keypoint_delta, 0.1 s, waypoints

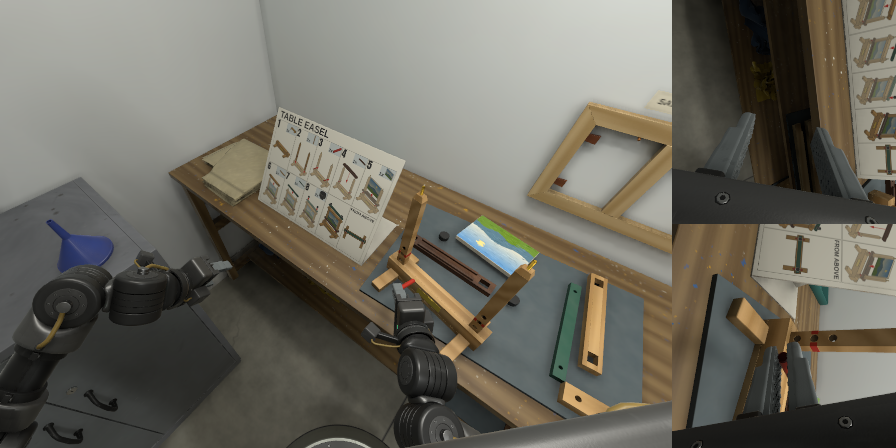R 141 595 322, -3 37 93, -5 -93 37, 8. L -278 580 359, 20 73 65, 75 -54 37, 52. Base. Camera 695, 0 75 66, 100 0 0

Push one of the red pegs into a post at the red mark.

R481497538511497501506512496 L499500500501500499501500499 B500500500
